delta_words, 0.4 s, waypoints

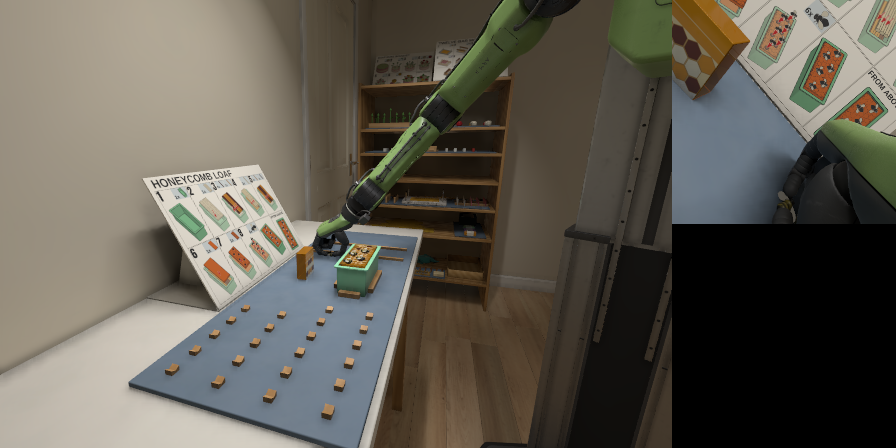R -19 324 880, 0 98 20, -99 -4 17, 5, tips 18 32 106, 18 60 108, 7 43 71, -10 40 63. Base. Camera 330, 0 25 97, 100 1 0

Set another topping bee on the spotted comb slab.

R up 4 away 1 tipaway 0 close 4t500501499i501496500m500500499r500500499 B499500500
